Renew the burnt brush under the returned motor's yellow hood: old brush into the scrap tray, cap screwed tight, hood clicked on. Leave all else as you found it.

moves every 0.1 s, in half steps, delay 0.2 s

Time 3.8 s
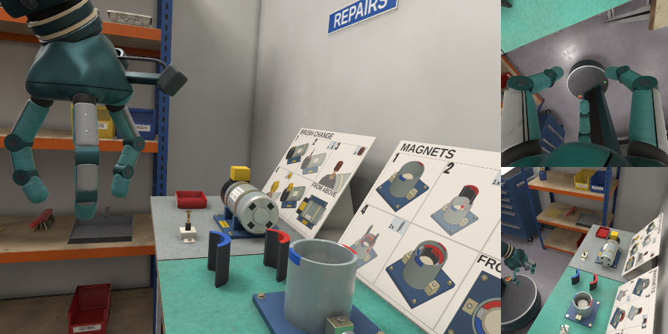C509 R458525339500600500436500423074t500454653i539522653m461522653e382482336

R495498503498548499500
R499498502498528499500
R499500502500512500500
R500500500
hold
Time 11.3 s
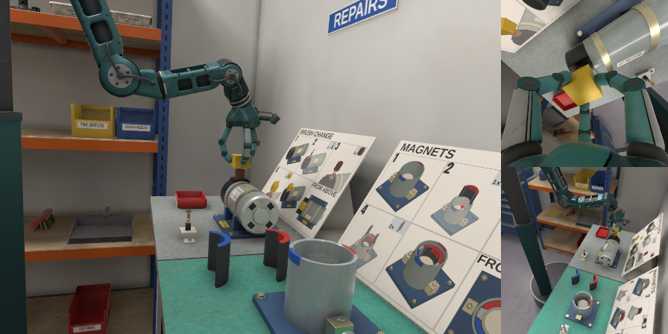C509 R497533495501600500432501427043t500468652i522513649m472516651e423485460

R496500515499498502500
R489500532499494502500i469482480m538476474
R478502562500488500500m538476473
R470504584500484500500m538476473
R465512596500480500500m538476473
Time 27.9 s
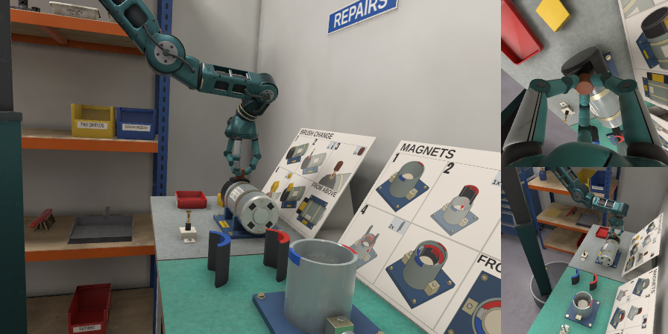C509 R497542495501600500587499451020t500482651i517510651m484509651e452465468

R500496500500388500500
R500494500500388500500
R499496502498388499500e481512533
R499496502498388499500
R499496502498388499500
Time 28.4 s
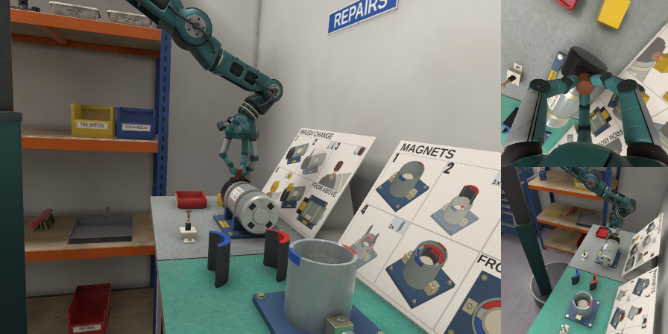C509 R497542495500600501582500558020t500482651i516510651m484509651e458453480

R499496502500390500500
R499496502500390500500
R499496502501388498500
R497496500500388497500
R497496500500388497500
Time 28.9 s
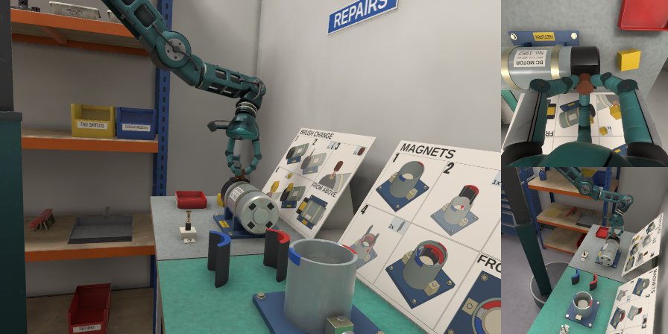C509 R497542495499600500503500600020t500482651i516510651m484509651e441470478

R497496500501388498500
R497496500503388500500
R497496500503388500500
R497496500503388497500
R498496499503390497500
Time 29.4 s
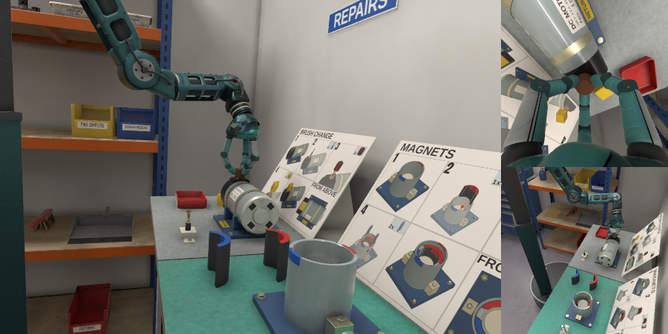C509 R497542495498600499416499554020t500482651i516509651m484509651e426482469

R498496499504398498500
R498496499504434498500
R498496499503474497500
R498496499501494498500
hold
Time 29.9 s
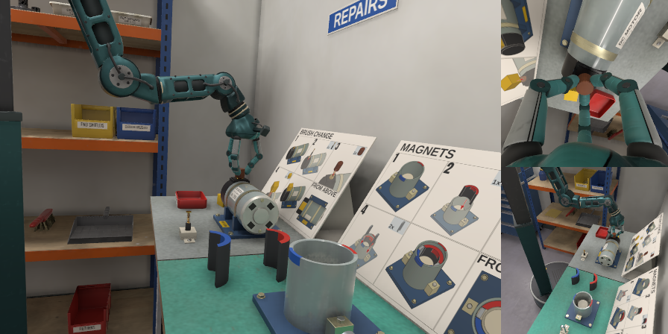C509 R497541495500600499403500476020t500482651i516509651m484509651e420486462

hold
R498496499503502500500t500524485i471483478m529483478
R498496499502504501500t500510496i488493494m512493494
R498496499502504501500t500499500i500500501m500500501
R498496499502504501500t500499500i501501500m499500500
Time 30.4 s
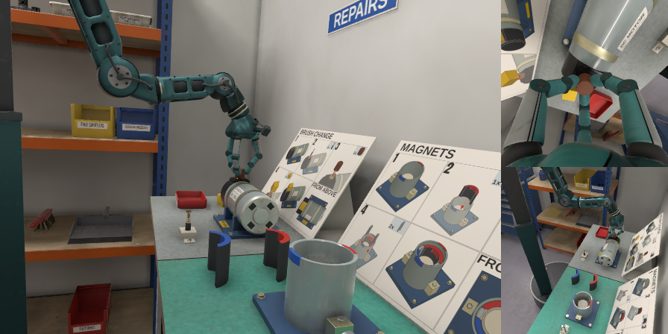C509 R497541495500600499403500476021t500481651i517510651m484509651e420485462

R498498499503504500500t500499500i501501500m499501500
R500500500501512498500t500499499i501501499m499501499
R498500499500546500500t500496499i504502499m496502499
R497500500500584500500t500492500i506504500m493504500
R500500503500604500500t500491501m493504501
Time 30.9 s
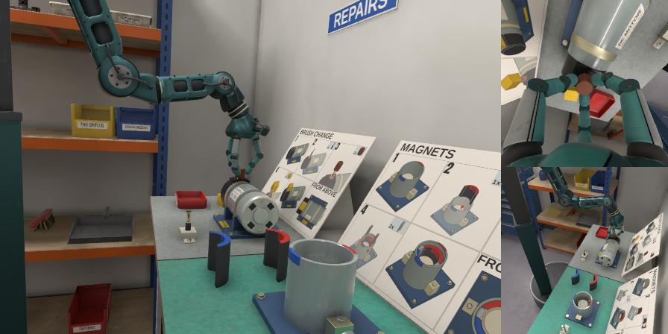C509 R497541495500600500400500492028t500477651i519511651m480511651e421485463

R502498504500610500500t500495501i504503501m496503501
R502498501500612500500
R502500501500612500500
R502500501499612502500
R499498502499610502500
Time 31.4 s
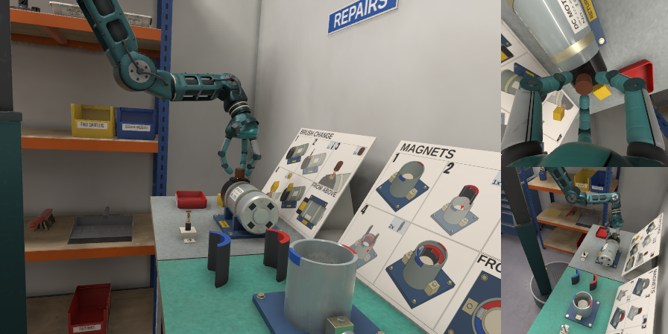C509 R497541495500600501440499580042t500470652i525514652m474515652e431479473

R499498502499610502500
R500500500499612502500
R503498500500612500500
R501498498500610500500
R501498498502610501500
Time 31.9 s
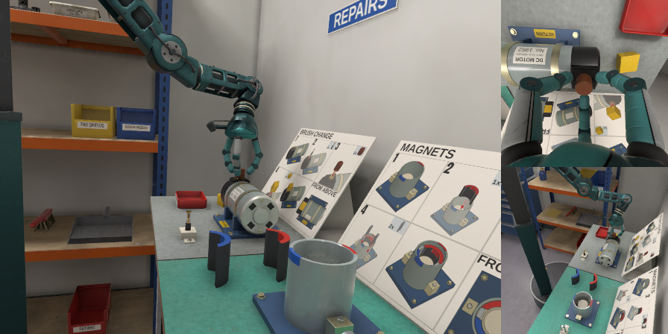C509 R497541495501600500547499588042t500470652i525514652m474515652e448464480

R500498500502612501500
R500498500502612501500
R500500500502612501500
R501502498502610501500
R498502499500610500500
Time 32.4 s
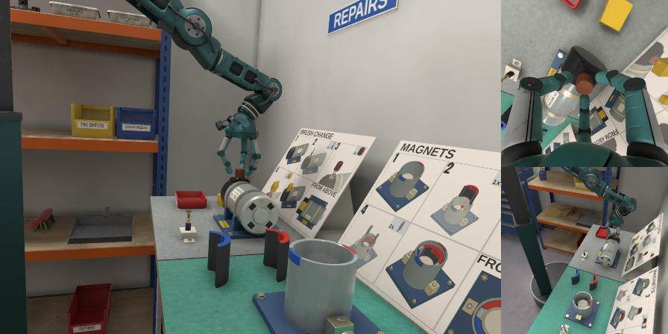C509 R497541495501600500599499515042t500470652i525514652m474515652e459453476

R500500500501612498500
R498502499501610498500
R500502497501610498500
R500502500501606498500
R499500502503570500500
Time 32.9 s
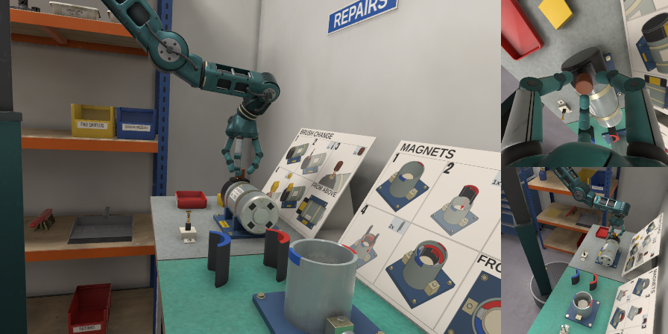C509 R497541495500600499557499418042t500470652i525514652m474515652e446472464

R497500500503528500500
hold
hold
R503500500
hold
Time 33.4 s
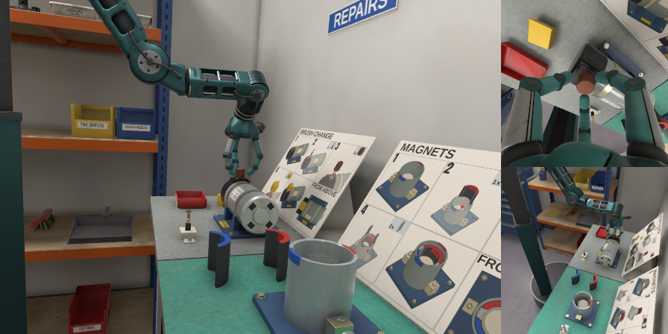C509 R496541495500600500537500407042t500470652i525514652m474515652e440476462

Rt500504500i497498500m504498500
R500500500500498500500t500510500i492495500m509495500
R500500500500496500500t500511500i491495500m510494500
Rt500511500i491495500m510494500
R500500500500496500500t500506498i492495497m509495496
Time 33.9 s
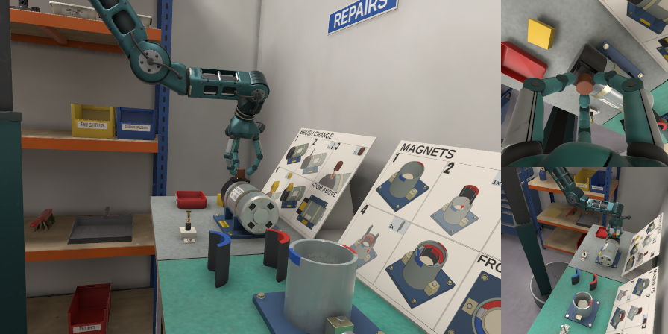C509 R497541495500600500539500408028t500478652i519511652m481511652e440476462

Rt500517491i478487486m523487485
R500502500497476500500t500528481i466480471m535480470
R500500500498434499500t500531479i463479468m537478467
R500498500500402500500t500530480m536479468
R500498500500392500500i464479470m536479469
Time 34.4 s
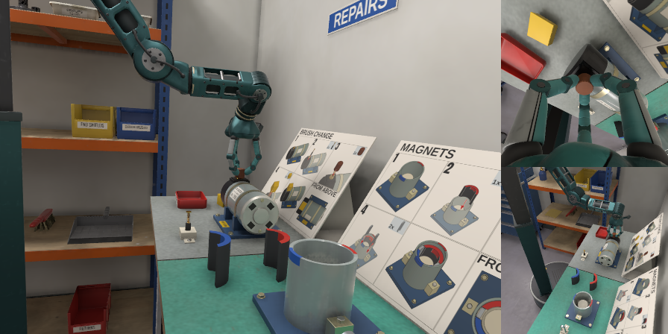C509 R497542495501600500559499419021t500482651i516509651m484509651e444473463

R500498500499390502500t500529481
R500496500499388502500
R500496500500388500500e547428554
R500496500500388500500
R499496502500390500500
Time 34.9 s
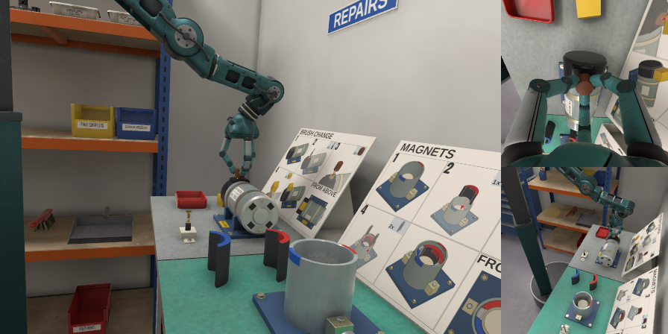C509 R497542495501600500598499519020t500482651i516509651m484509651e458455475

R499498502500388500500
R499498502500388500500
R499498502498390499500
R499498502498390499500
R499498502498388499500
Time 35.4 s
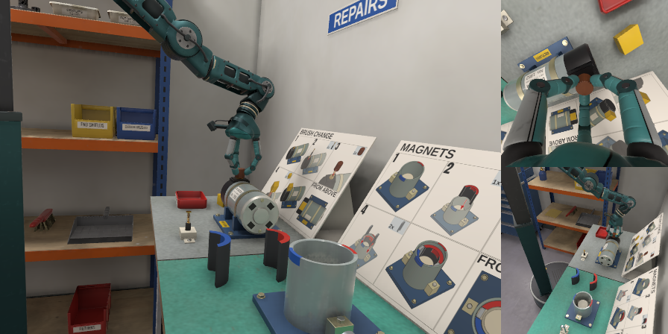C509 R497542495500600501544499590020t500482651i516509651m484509651e450461480

R499498502501388498500
R499498502501388498500
R497498500501388498500
R497498500501390498500
R497498500501388498500
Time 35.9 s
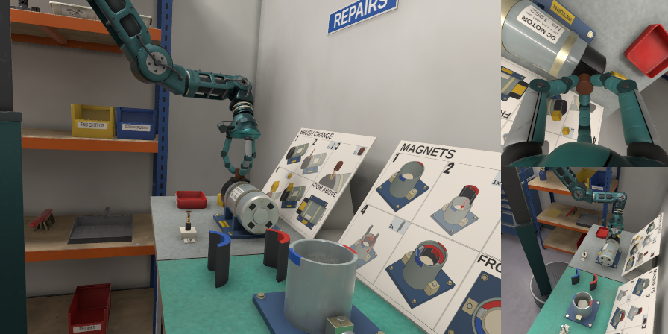C509 R497541495499600500446499584020t500482651i516509651m484509651e433477474

R497498500504388498500
R498498499504390498500
R498498499503392500500
R498498499501410498500
R500498500503450497500
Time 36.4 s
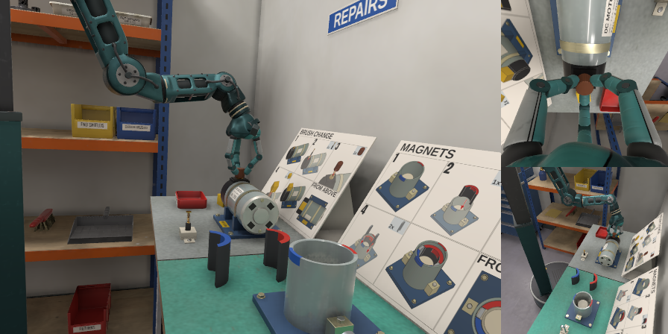C509 R497541495499600499400499498020t500482651i516509651m484509651e422485464

R500498500504484498500
hold
hold
Rt500518490i476486484m524486484
R500498500500502500500t500503499i495497498m505497498
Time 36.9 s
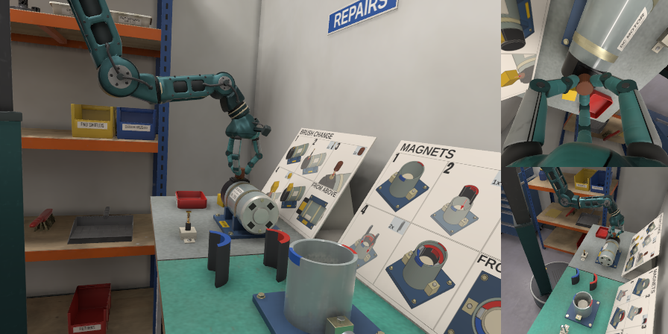C509 R497541495500600500403500476020t500482651i516509651m484509651e420486462

R498498499500504500500t500499500i501500500m499500500
R500498500500504500500t500499500i501501500
R500500500500504500500t500499500i501501500m499501500
R500500500500510500500t500498499i501501499m499501499
R497500500502546501500t500492500i507504500m493504500
R497500500500584500500t500491501m492505500
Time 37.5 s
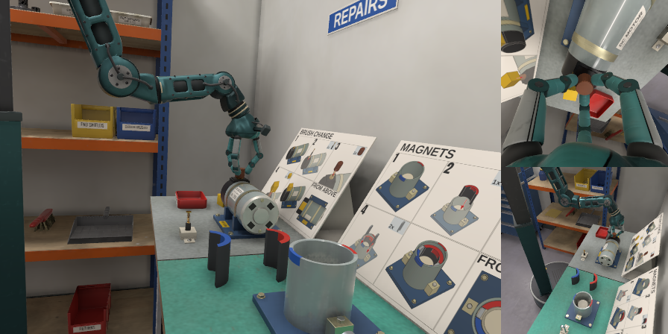C509 R497541495500600499402500479026t500479652i518511652m481511652e421485463

R500500500500604500500m494504501
R502500501500610500500t500498501i503502501
R503500503500612500500
R500500503497612500500
R502498501497610500500
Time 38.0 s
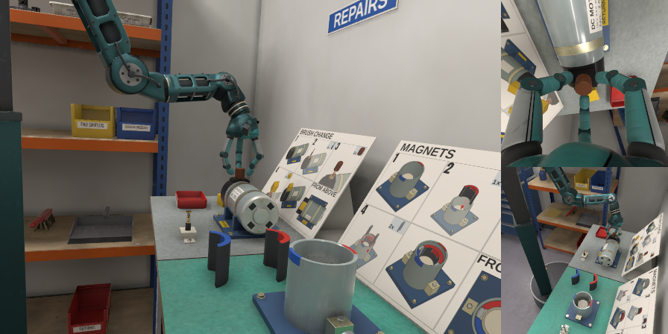C509 R496541495500600501418499558043t500470652i525515652m474515652e428481471

R502498501499610502500
R500500500502612501500
R500500500500612500500t500499500
R500498500499610502500
R501498498500610503500
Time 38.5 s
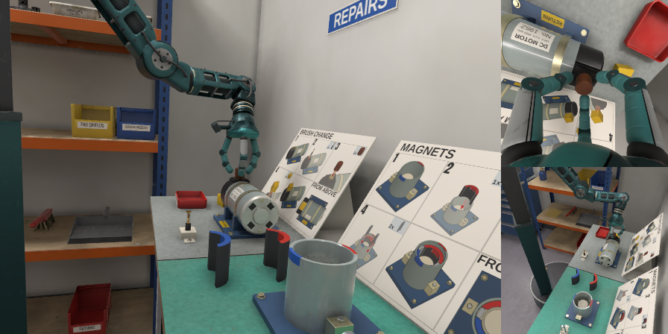C509 R497542495501600501508499600043t500471652i526515652m474515653e444467479

R501498498502612501500
R501498498500612500500
R498498499500610500500e539470478
R500500500502612501500
R500502500502612501500
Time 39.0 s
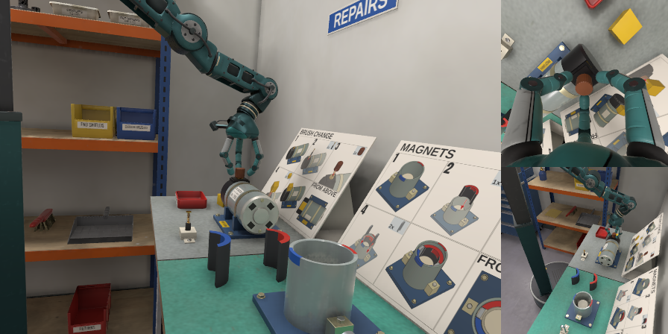C509 R497541495501600500589499545044t500470652i526515652m474515653e460451478

R500500497502610501500
R500502497501610498500
R500502497501612498500
R500502500501612498500
R499502502501606498500
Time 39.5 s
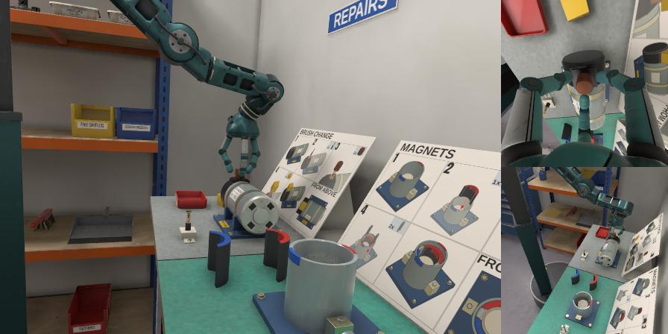C509 R497541495500600499585499447044t500470652i526515652m474515653e449468466

R497500500503570500500
hold
R500500500500504500500
hold
hold
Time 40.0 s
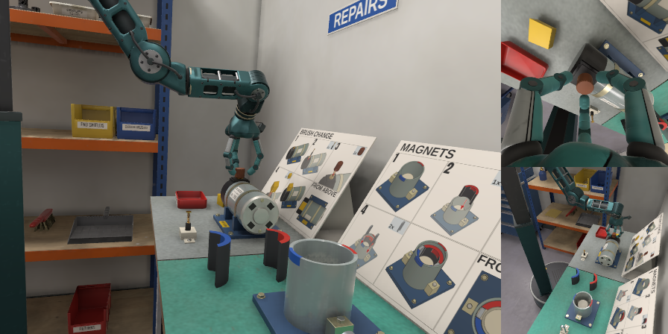C509 R496541495500600500538500407044t500470652i526515652m474515653e440476462

Rt500502500i498499500m502499500
R500500500498496499500t500508500i493496500m507496500
Rt500512500i490494500m511494500
R500500500500496500500t500512500i489494500m511494500
Rt500504499i495497498m505497498
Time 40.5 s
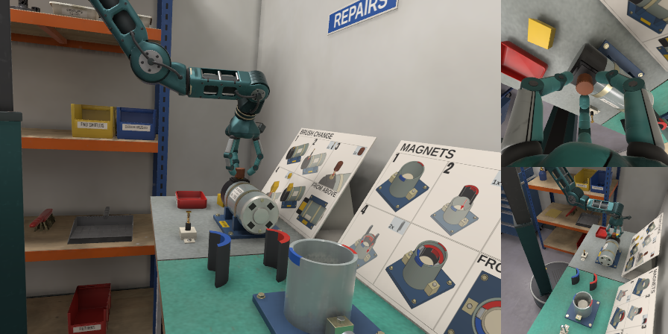C509 R497541495500600499539499408036t500474653i523513653m477513653e440476462

R500500500500490500500t500514493i482489489m518490489
R500502500500452500500t500525484i468482476m531482476
R500500500500412500500t500532479i462478467m537478468
R501498498500392500500
R501498498500390500500
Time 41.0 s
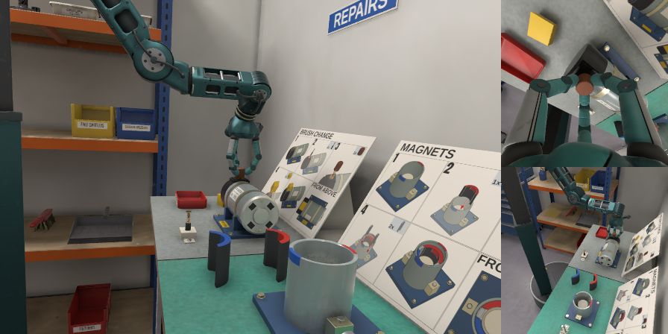C509 R497542495500600500560499420022t500481651i517510652m483510651e446471464

R500496500500388500500i463479469m536479470
R500496500500388500500
R500496500499388502500
R500496500499390502500
R500496500500388500500e479510532
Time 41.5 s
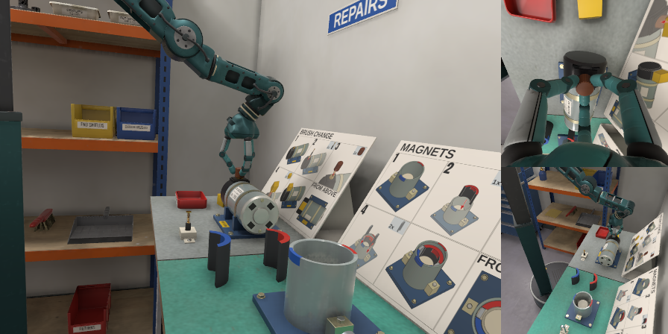C509 R497542495501600501599499510021t500482651i517510651m484509651e460453476

R500496500498388499500
R499496502498390499500
R499498502498390499500
R499498502500390500500
R499498502501388498500
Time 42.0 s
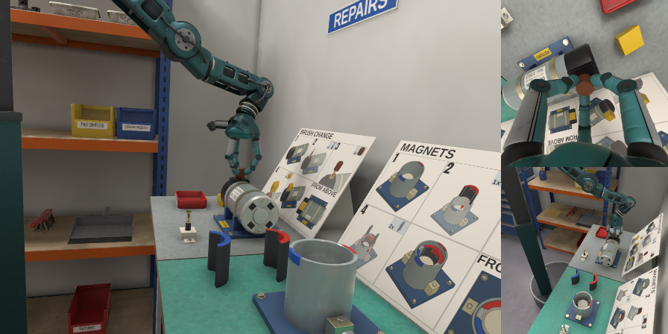C509 R497542495500600500542500591021t500482651i517510651m484509651e448464480

R499498502501388498500
R499498502500388497500
R497498500501388498500
R497498500501388498500
R497498500501390498500
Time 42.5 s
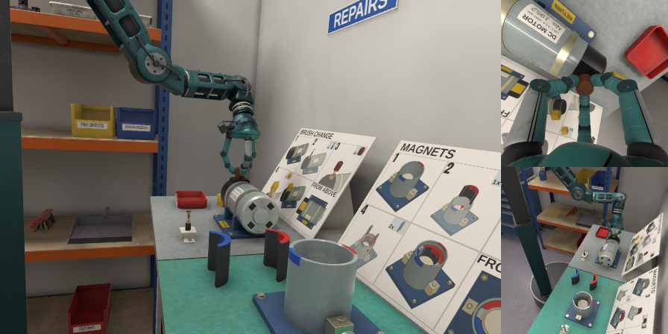C509 R497541495499600500444500583021t500482651i517510651m484509651e431479473

R498500499501390498500
R498502499502392501500
R498500499503398500500
R500498500503432500500
R499494502
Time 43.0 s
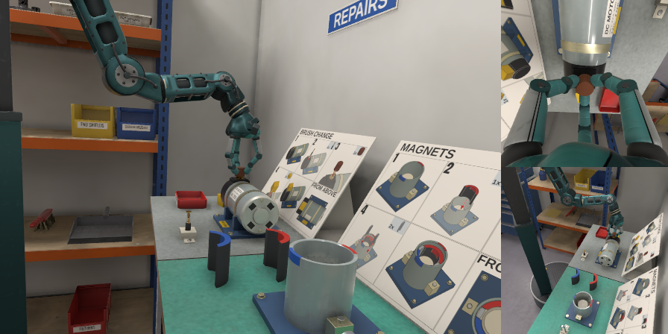C509 R497541495499600499400499496021t500482651i517510651m484509651e421485463

R497494500
hold
hold
hold
R500484500
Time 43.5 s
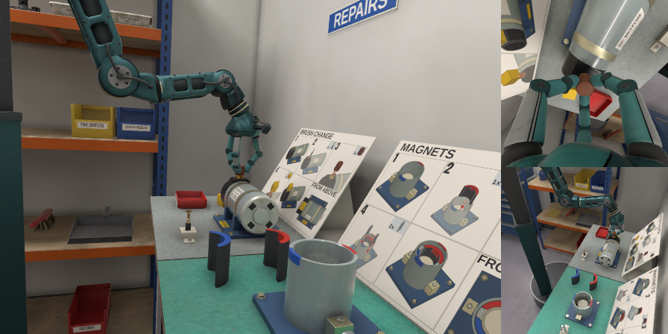C509 R497540495500600500403500476021t500482651i517510651m484509651e420486462

R496466499
R470462489501510498500
R441472475500522500500
R417488466500532500500
R406504460500538500500
